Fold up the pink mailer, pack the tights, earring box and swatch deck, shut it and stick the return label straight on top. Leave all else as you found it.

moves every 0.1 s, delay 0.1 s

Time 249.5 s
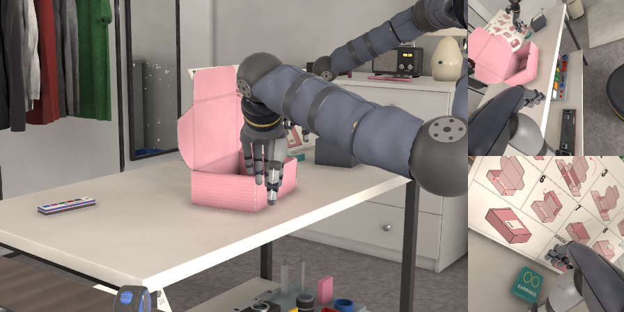C511 R547580729500600500432500573082t515498625i521596625m504596625r487596622l473593608e630494683 L523566522500600500491500400096t515512623i521394624m504394626r487394622l472396602e570535442

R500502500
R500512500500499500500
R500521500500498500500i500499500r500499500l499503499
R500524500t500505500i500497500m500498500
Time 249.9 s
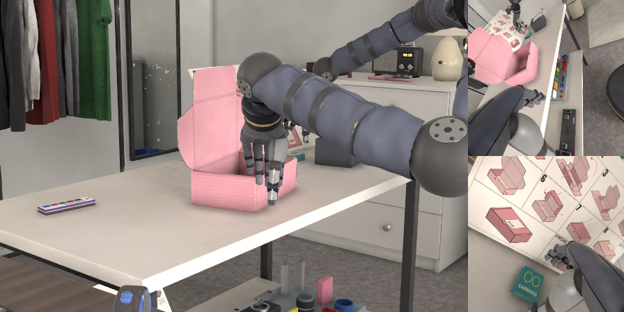C511 R547581729500600500432500573082t515498625i521596625m504596625r487596622l473593608e629495683 L523566522500600500491500400096t515512623i521394624m504394626r487394622l472396602e570535442

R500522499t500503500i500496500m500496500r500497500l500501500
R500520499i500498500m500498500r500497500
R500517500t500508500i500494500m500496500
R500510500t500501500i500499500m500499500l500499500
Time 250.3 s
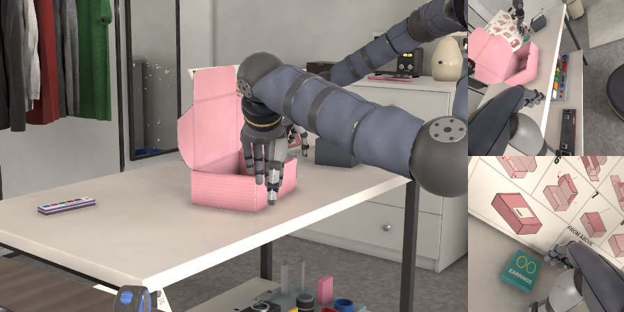C511 R547591728500600500430500572076t515502625i521592625m504593625r487594622l472595607e627501683 L523566522500600500491500400096t515512623i521394624m504394626r487394622l472396602e570535442

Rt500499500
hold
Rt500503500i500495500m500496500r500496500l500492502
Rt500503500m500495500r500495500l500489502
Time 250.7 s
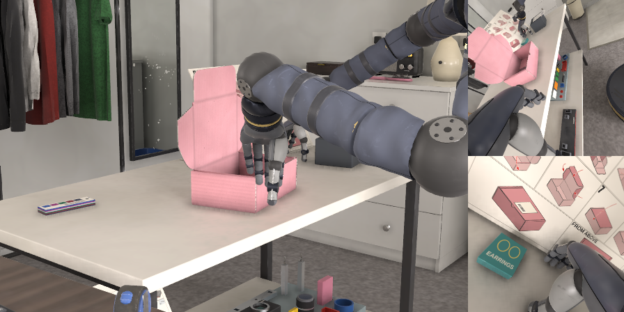C511 R547594729500600500430500572073t515503625i521591625m504591625r487593622l472593607e626503682 L523566522500600500491500400096t515512623i521394624m504394626r487394622l472396602e570535442

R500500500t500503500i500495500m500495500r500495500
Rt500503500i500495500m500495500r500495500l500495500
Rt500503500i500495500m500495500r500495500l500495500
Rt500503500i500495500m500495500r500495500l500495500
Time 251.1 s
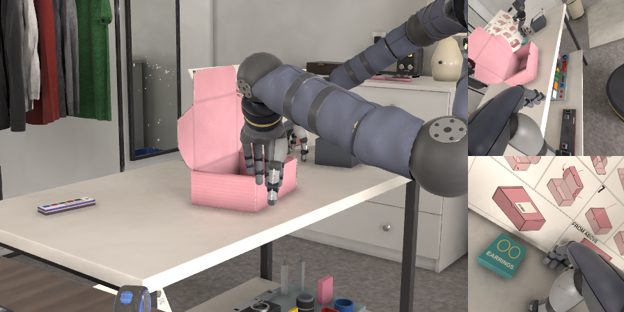C511 R547594729500600500430500572065t515505625i521585625m504586625r487588622l472583609e626503682 L523566522500600500491500400096t515512623i521394624m504394626r487394622l472396602e570535442

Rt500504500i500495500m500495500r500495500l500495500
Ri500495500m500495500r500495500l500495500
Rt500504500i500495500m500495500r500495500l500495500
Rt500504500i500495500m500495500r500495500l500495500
